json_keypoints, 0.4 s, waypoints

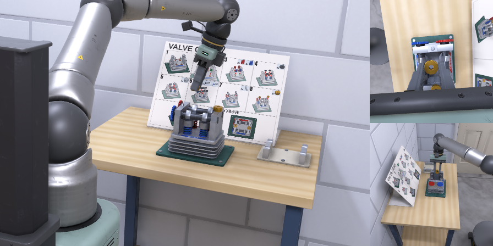R 637 -104 201, 0 27 -96, 100 0 0, 24. Camera -808 -460 545, 92 24 -29, 28 -96 8
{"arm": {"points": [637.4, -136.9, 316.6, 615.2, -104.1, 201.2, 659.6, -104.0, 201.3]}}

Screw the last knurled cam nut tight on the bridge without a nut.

{"arm": {"points": [641.7, -103.4, 280.9, 631.0, -70.4, 165.5, 652.4, -70.3, 165.6]}}
